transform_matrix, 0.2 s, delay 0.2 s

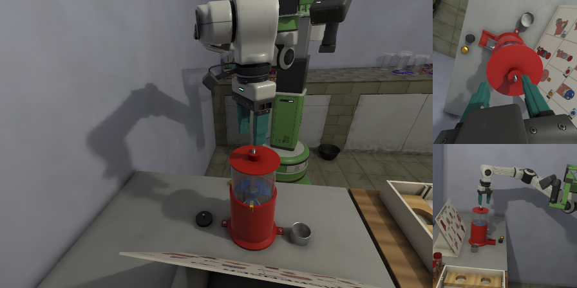R 917 88 320, 0 0 -100, 62 78 0, 56. Base. Camera 1300 225 536, -73 -45 -51, -48 87 -7
matrix: -0.784 0.621 0.000 0.917 0.621 0.784 0.001 0.088 0.000 0.001 -1.000 0.320; gripper: 0.056
base: 0.000 0.000 0.000

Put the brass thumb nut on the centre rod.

matrix: -0.995 0.100 -0.006 0.840 0.100 0.995 0.002 0.021 0.007 0.001 -1.000 0.325
